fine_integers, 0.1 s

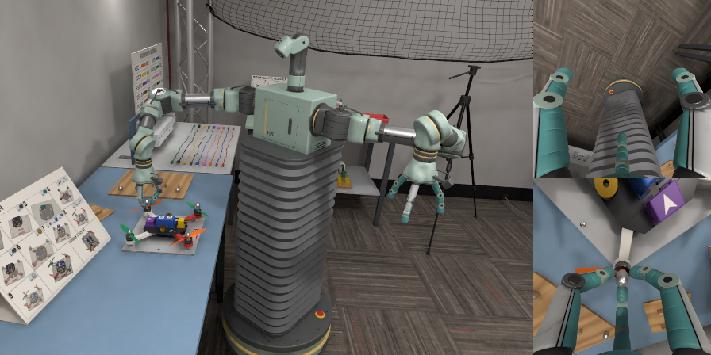R 499 -316 79, 0 0 -100, 88 -48 -1, 26, tips 0 -21 147, 18 10 147, -19 11 147. L 204 579 304, 0 0 -100, 99 15 0, 142, tips 0 82 147, 71 -41 147, -71 -41 147. Base. Camera 1245 873 810, -71 -57 -41, -65 76 6
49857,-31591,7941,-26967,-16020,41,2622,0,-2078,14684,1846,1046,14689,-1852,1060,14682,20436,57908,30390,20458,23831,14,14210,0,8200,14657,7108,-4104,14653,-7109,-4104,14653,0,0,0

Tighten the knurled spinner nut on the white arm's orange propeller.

49891,-31590,7998,-20955,-23350,79,1716,0,-1493,14682,1347,796,14682,-1402,811,14675,20426,57903,30394,20461,23833,13,14210,0,8202,14656,7110,-4106,14652,-7110,-4105,14652,-1,-3,-2
